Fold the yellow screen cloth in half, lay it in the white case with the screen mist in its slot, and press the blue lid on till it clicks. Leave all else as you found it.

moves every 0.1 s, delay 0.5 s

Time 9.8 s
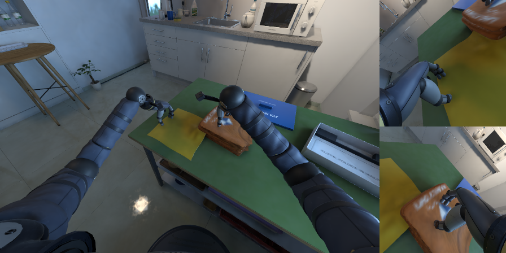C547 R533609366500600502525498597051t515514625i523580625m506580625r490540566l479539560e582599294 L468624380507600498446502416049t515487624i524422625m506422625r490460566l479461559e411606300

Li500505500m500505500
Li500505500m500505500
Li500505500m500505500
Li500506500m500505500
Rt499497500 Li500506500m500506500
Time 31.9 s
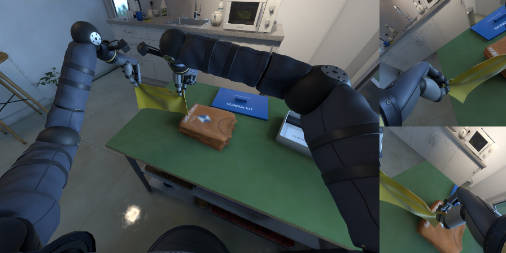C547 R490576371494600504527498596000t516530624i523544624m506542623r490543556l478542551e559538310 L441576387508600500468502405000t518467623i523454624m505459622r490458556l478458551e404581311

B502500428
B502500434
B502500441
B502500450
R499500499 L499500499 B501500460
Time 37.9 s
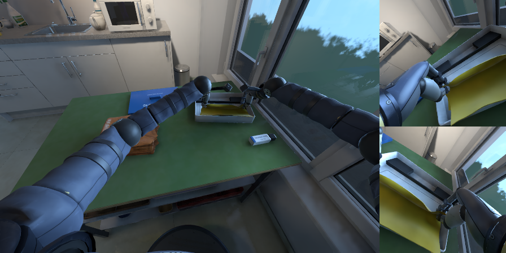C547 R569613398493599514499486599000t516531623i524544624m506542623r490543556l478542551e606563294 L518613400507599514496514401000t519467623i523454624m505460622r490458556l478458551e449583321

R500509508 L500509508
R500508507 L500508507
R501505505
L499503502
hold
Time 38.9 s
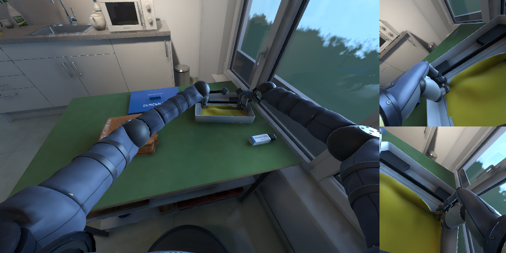C547 R569621407493599514499486599000t516531623i524544624m506542623r490543556l478542551e597568300 L518621408507599514496515401000t519467623i524454624m505460622r490458556l478458551e455583321

R500497505503500500500 L500494507501500500500
R499499504505500499500 L500496508502500500500
L500498508503500500500
R500500500502500500500 L501500507504500499500
L500501505
L499501502501500500500
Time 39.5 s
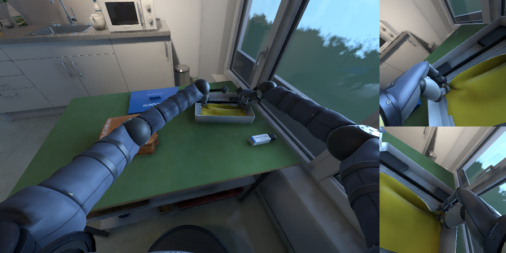C547 R569620408493598516500484599000t516531623i524544624m506542623r490543556l478542551e596568300 L518619410507599515496515401000t519467623i523454624m505460622r490458556l478458551e456581321

hold
R500500500
hold
L500500500t500472488m499508494r500499500
Lt499479493i497507496m500500498r500500502l500501501
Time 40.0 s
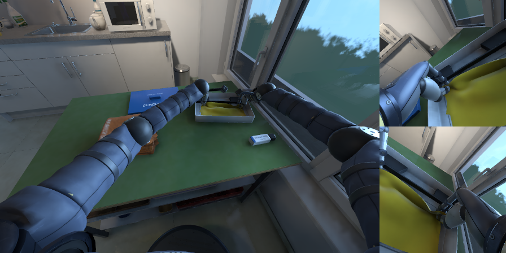C547 R569620408494598520500480598000t516531623i524544624m506542623r490543556l478542551e597568299 L518619413508598519496519402000t519467623i523454624m505460622r490458556l478458551e458581321

L500499499t497494498i500492500m501485502r500501504l500501503
L500498498t496505501i501486500m501479503r500501506l501503506
L500497498t496509502i501484501m500481503r500501504l501502507
L500497498t497510502i500485500m500483502
L500496498t499504501i499493501m500492501r500500502
L500497499t500501500m500497501r500500502
L500497500i500501500r500500502
Lm500501500r500500502
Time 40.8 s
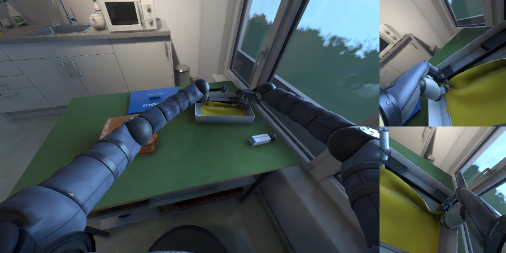C547 R569620408494598520500480598000t516531623i524544624m506542623r490543556l478542551e597568299 L518619412508598519496519402008t516466623i524443624m506443624r490459561l478461556e457581321

hold
Lr500501501
Lr500501501
L500500500499500500500
L500499504496500500500
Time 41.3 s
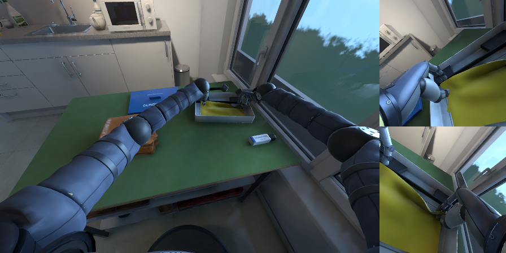C547 R569620408494598520499480598000t516531623i524544624m506542623r490543556l478542551e597568299 L518617412508598519496519402024t515473624i523434625m506433626r490459564l479461559e457581321

L500498507493500500500
L501499507493500500500e519479502
L501501505494500500500e517480501
L500503503e510489500
L500505501e503497500
hold
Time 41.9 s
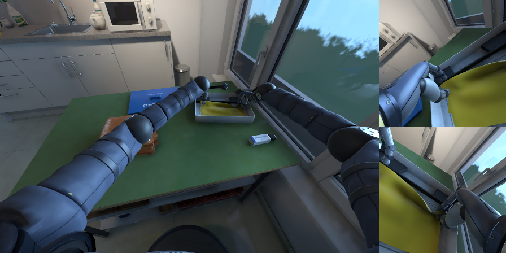C547 R569620408494598520500480598000t516531623i524544624m506542623r490543556l478542551e597568299 L518617413508599513496513401024t515473624i524434625m506434625r490460566l479461559e461577321

L499501500
hold
hold
L500500498t500496500i500503500m500504500
L500500497t500495500i500504500m500505500
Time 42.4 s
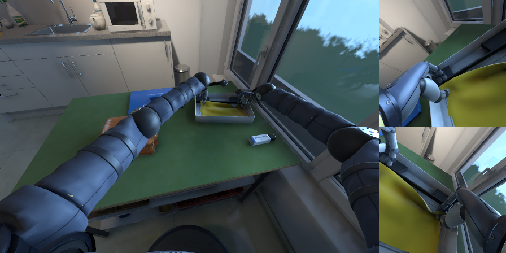C547 R569621408494598520499480598000t516531623i524544624m506542623r490543556l478542551e597568299 L519619415508599508496508400024t515473624i524434625m506434625r490460566l479461559e465572322

L500500496i500504500m500505500
L500500496t500496500i500504500m500505500e492498502
L500500497t500496500i500504500m500505500
L499500498t500496500i500504500m500505500
L500501498t500496500i500504500m500505500
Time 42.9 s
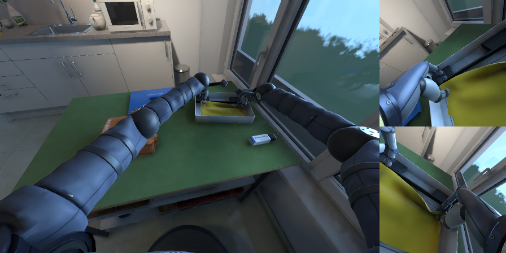C547 R569620408494598520499480598000t516531623i524544624m506542623r490543556l478542551e597568299 L518619414508599508496508400018t515470624i524436625m506437625r490460566l479461559e464573322

Lt500496500i500504500m500505500
L500500499t500496500i500505500m500506500
Lt500496500i500505500m500506500
Lt500495500i500505500m500506499
Lt500494500i500505500
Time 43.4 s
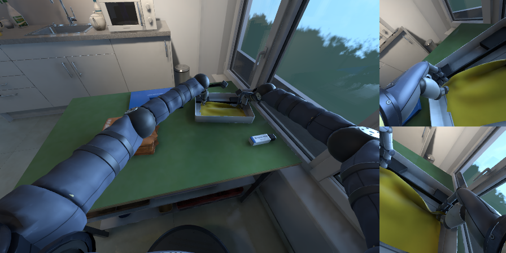C547 R569621408494598520500480598000t516531623i524544624m506542623r490543556l478542551e597568299 L518619413508599508496508400006t515464624i524442625m506444626r490460566l479461559e461573322

Li500506499m500503499
Lt500489496i498505498m499507496
Lt501476490i496511495m498514492r500500497l500499498
Lt503464483i494516493m497520489l501500497
Lt504461480i495516492m497520488r500500497l501499497
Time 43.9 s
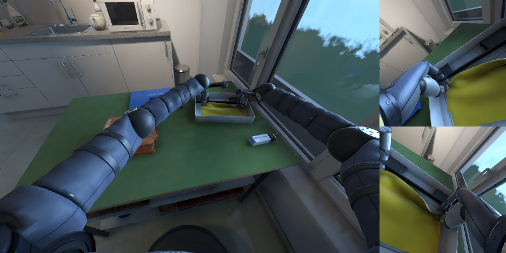C547 R569621409494598520499480598000t516531623i524544624m506542623r490543556l478542551e597568299 L518619412508599508496508400000t516462626i524448626m507449627r490460566l479461559e461573323

Lr500500497l501499498
Lt504462481i493515493r500500497l501499498
Lr500500497l500500498
Li494517492r500500497l500500498
Ll500500498
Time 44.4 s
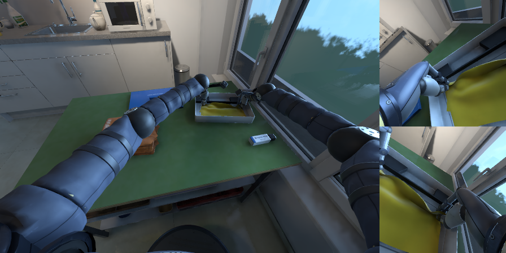C547 R569621409494598520499480598000t516531623i524544624m506542623r490543556l478542551e597568299 L518619412508599508496508400000t516460625i525452625m507451626r490460563l479461557e461573323

Lr500499497l500499498
Ll500499498
hold
Lr500499499l500499499
Li495519491
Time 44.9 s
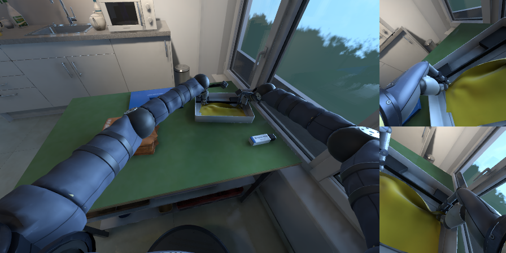C547 R569621409494598520499480598000t516531623i524544624m506542623r490543556l478542551e597568299 L518619412508599508496508400000t515458625i524450626m506452626r490460559l479460553e461573322

Lr500498499
hold
hold
hold
hold
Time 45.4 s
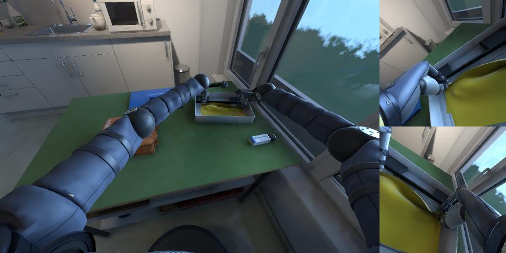C547 R569621408494598520499480598000t516531623i524544624m506542623r490543556l478542551e597568299 L518619412508599508497508400000t515458625i524449626m506452626r490458556l478458551e461573322

hold
hold
hold
R500493500499500500500 L500494498501500500500
R500487500498500500500 L500487496502500500500
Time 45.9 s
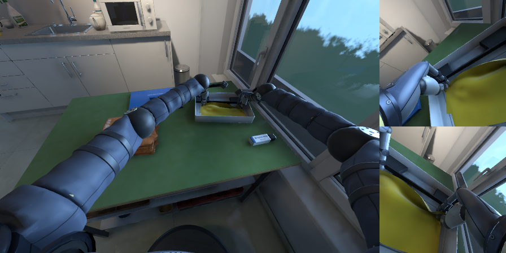C547 R569621408494598520499480598000t516531623i524544624m506542623r490543556l478542551e597568299 L518619412508599508496508400000t516457625i524449626m506452626r490457556l478458551e461573322

R500483500497500500500 L499484496503500500500
R500483500497500500500 L499484496503500500500
R499485500 L499486496503500500500
R500487500498500500500 L500487496
R500492499 L500492497501500500500
hold
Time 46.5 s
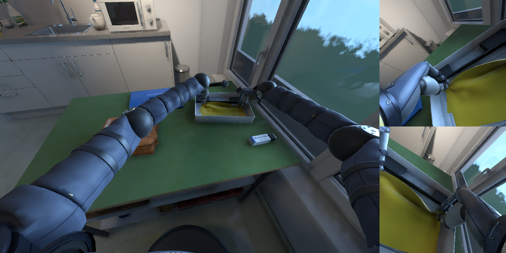C547 R569617408494598518500482598000t516531623i524544624m506542623r490543556l478542551e597566300 L518616411508599510496510401000t516457625i524449626m506452626r490457556l478458551e457573323

R500500500
hold
L500500500
hold
R500498499 L500498500
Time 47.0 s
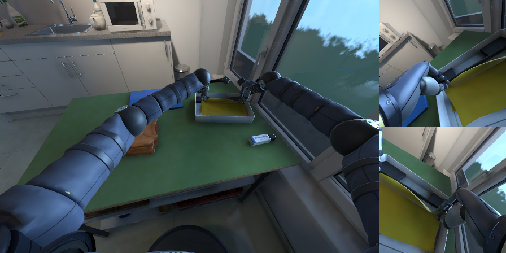C547 R569611408494599514500486599000t516531623i524544624m506542623r490543556l478542551e596563301 L518610410508599514497514401000t516457625i524449626m506452626r490457556l478458551e454573324

R500491498 L500491499
R500482497 L500481497
R500474496499500500500e504485499 L500473495499501500500
R500471494e505481499 L500469494
R500470492 L499468492499500500500
R499471488499500500500 L499468489
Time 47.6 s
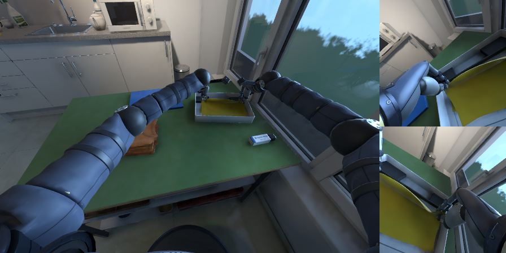C547 R569610408494599514500486599000t516531623i524544624m506542623r490543556l478542551e597563300 L518609410508599514497514401000t516457625i524449626m506452626r490457556l478458551e454572324

R499472482498500500500 L499470483498500500500
R499474476 L499473476
R500479471 L499477470e485493502
R499484467498500501500 L499481467499500501500e484493501
R499489464 L499487464
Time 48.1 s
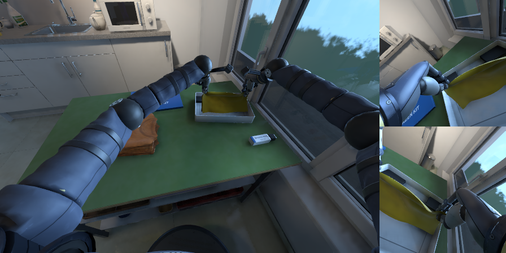C547 R569596405494599513500487599000t516531623i524544624m506542623r490543556l478542551e601554298 L518594407508599513496513401000t516457625i524449626m506452626r490457556l478458551e452566325

R499494463 L499493462498500500500
R499499465 L499499463
R499502468 L499502467
R498503475 L499503474
R499502482e508499490 L500502482
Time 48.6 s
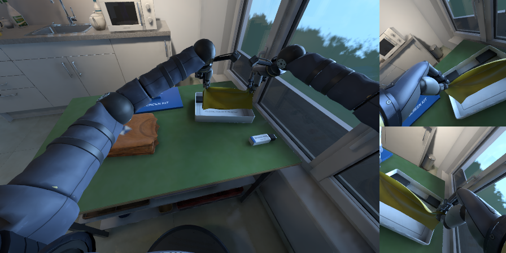C547 R569585390493599511500489599000t516531623i524544624m506542623r490543556l478542551e612550289 L518582392507599511496511401000t516457625i524449626m506452626r490457556l478458551e444563326

R499501491e505497493 L500501491
R500501497
hold
hold
hold
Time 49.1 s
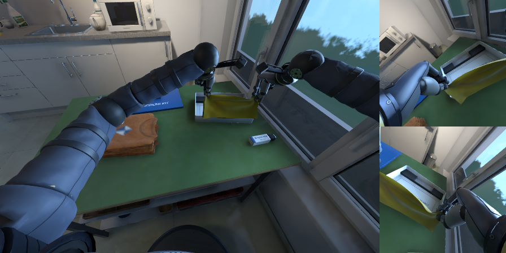C547 R568585374493599511500489599000t516531623i524544624m506542623r490543556l478542551e621550280 L517581375508599510496510401000t516457625i524449626m506452626r490457556l478458551e439566325

hold
hold
hold
R500509502 L500510502
R500519504 L500520504501500500500
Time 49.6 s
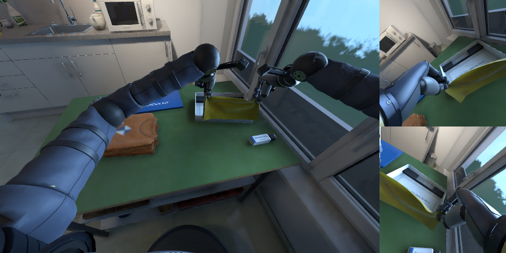C547 R568585372493599510500490599000t516531623i524544624m506542623r490543556l478542551e621549279 L517581373508599510496510401000t516457625i524449626m506452626r490457556l478458551e440566325

R500526507501500500500 L500526508e495510498
R500527510 L500527511501500500500
R501524514 L500524516
R501520519501500499500 L500521521
R500516522 L501516524
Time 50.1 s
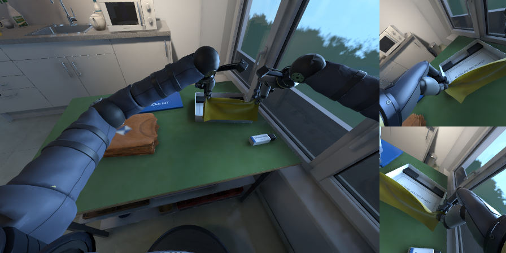C547 R568588373493599510500490599000t516531623i524544624m506542623r490543556l478542551e621551280 L517585374507599510496510401000t516457625i524449626m506452626r490457556l478458551e439569325

R501513522501500500500 L501514525501500500500
R501513521 L500514525
R501513521 L500514524
R500513520501500500500e488503511 L500515522
R500514519 L500516521
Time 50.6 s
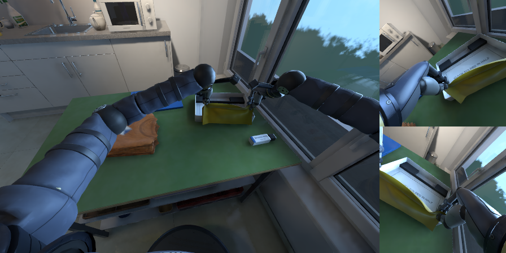C547 R569601382494599511500489599000t516531623i524544624m506542623r490543556l478542551e617557284 L518597384507599511496511401000t516457625i524449626m506452626r490457556l478458551e440573324

R501513518 L501517520502500500500
R501514517501500500500 L501517519
R501514516 L501517518
R500514515 L500516517
R500512513 L500515515
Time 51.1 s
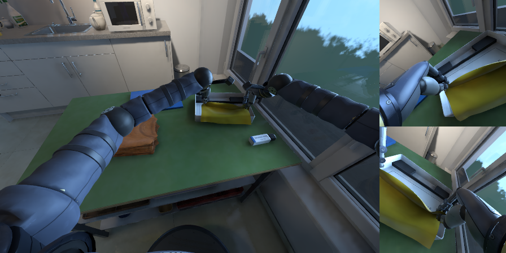C547 R569608393493599512500488599000t516531623i524544624m506542623r490543556l478542551e610559291 L518606397507599511496511401000t516457625i524449626m506452626r490457556l478458551e445574324

R500511512501500500500 L500513513501500499500
R501510511 L500511511
R501509510 L500511511501500500500
R500508509501500499500 L501510511
R500508508 L500509509
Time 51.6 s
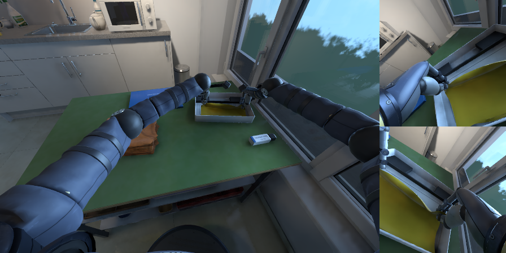C547 R569615401493599513499487599000t516531623i524544624m506542623r490543556l478542551e603564296 L518615406507599512496513401000t516457625i524449626m506452626r490457556l478458551e452576323

R500505505501500500500 L500505505501500500500
Lm498517489
hold
hold
hold
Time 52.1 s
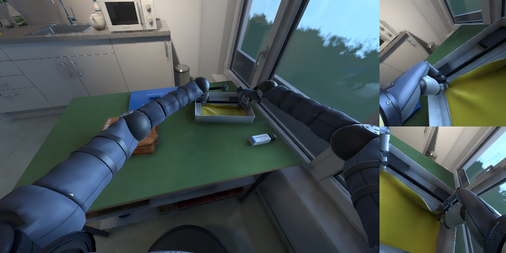C547 R569620407494599514499486599000t516531623i524544624m506542623r490543556l478542551e597567300 L518620412508599513496513401000t516457625i524448626m506452626r490457556l478458551e458576322

hold
Rt503528489i495490495m499493495r500499501l500500501 Lt503469485i495516493m498514491r499500501
Rt501516495i499503500m500505499r500498503 Lt501486493i499502499m500502496r500502503l500500502
Rt500502500i500516502m501519503r500499505l501498504 Lt499507499i500491500m500487500r500502505l501503505
Rt499496501i500518502m501522503r500499506l501497507 Lt498515499i498487500m500484500r500502508l501503507
Rt499492502i500517501m500520502r500499504 Lt497518500i499486499m500484500
Ri500509500m500508501r500500502 Lt499512501i499492499m500492500r500500504l500500504
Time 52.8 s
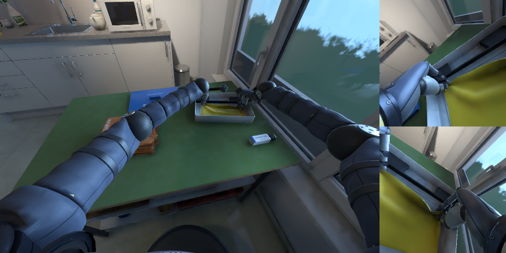C547 R569621407493599514499485599000t516531623i524544624m506542623r490543556l478542551e596567300 L518621413508599514496514401000t516457625i525449626m506452626r490457556l478458551e458576322

Rt500498500i499503499r500500502l500500502 Lt500503500i499498499m500497500r500500502
Rr500500502 Li499501500
Rm500499500r500500502 L500499500
L500498499
Rr500499501 L500496498
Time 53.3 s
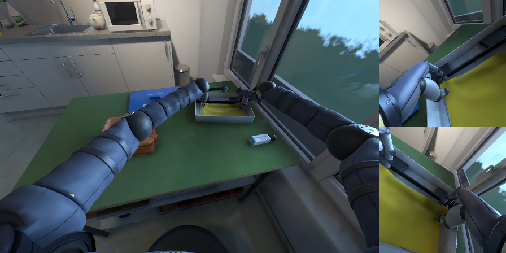C547 R569621407493599514499485599023t515528624i524566626m506567625r490541563l479539558e596567300 L518621413508599514496514401023t515473624i524433626m506435625r490460565l479461559e458576322

Rr500499501 L500495498m500500501
R500498503 L500495502m500501500
R500497508 L500495508
R500495512 L500491510
R500493512 L501484509e510482502
R500490513 L500473505e503479504
